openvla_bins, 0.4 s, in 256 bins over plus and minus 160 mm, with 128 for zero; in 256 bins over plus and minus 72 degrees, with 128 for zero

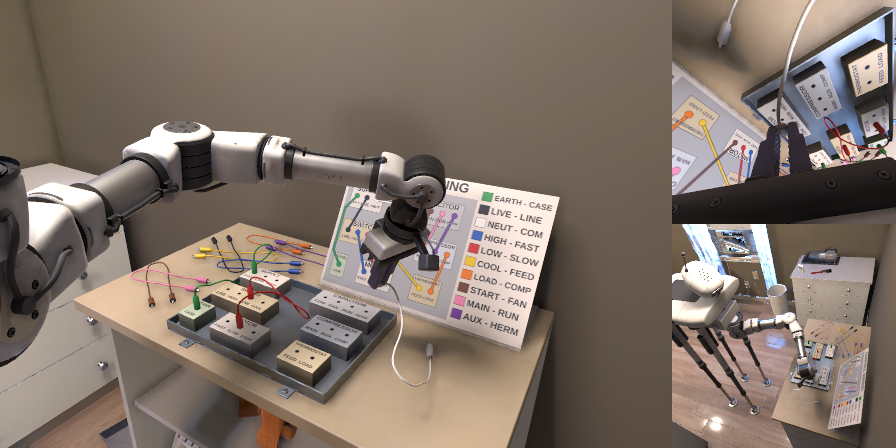R 77 100 841, -24 73 64, -78 24 -58, 11. Base. Camera 560, 1 -92 -39

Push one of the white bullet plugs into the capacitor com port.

106 118 143 111 88 81 1 128 128 128
